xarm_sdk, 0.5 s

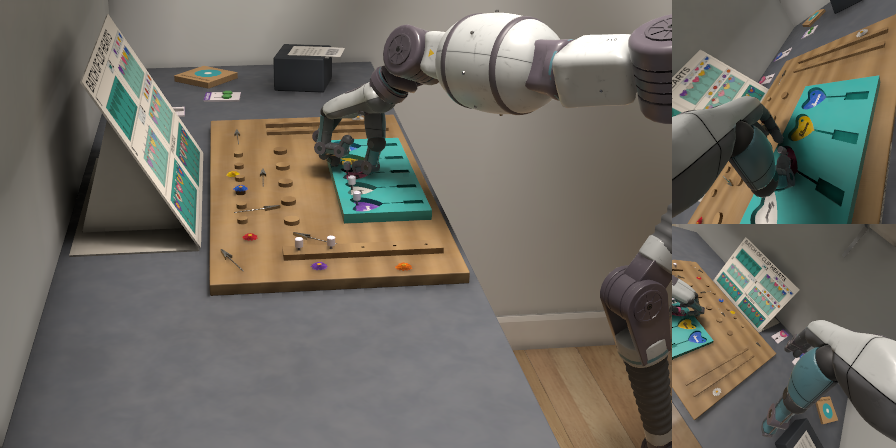R 538 -547 283, 0 0 -100, 100 0 0, 119, tips 21 -14 152, 30 130 154, 6 130 155. L 707 -173 34, 15 1 -99, -46 88 -7, 13, tips 24 -35 133, 26 -83 135, 9 -55 91. Camera 1542 1374 696, -43 -81 -40, -88 47 0
right.set_servo_cartesian([537.6, -546.5, 283.0, 180.0, 0.0, 90.0])
right.set_gripper_position(850)
right.move_thumb(21.3, -13.5, 151.9)
right.move_index(30.0, 129.6, 153.6)
right.move_middle(5.7, 130.3, 154.5)
left.set_servo_cartesian([706.9, -173.3, 34.4, -176.2, 8.0, -151.9])
left.set_gripper_position(93)
left.move_thumb(23.8, -35.4, 133.2)
left.move_index(25.7, -83.2, 134.7)
left.move_middle(8.8, -54.6, 90.7)

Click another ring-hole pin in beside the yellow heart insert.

right.set_servo_cartesian([537.4, -546.6, 283.0, 180.0, 0.0, 90.0])
left.set_servo_cartesian([731.8, -135.9, 64.8, -176.2, 8.0, -151.9])
left.set_gripper_position(47)
left.move_thumb(24.3, -38.0, 132.7)
left.move_index(26.7, -77.7, 134.7)
left.move_middle(8.9, -54.2, 92.3)
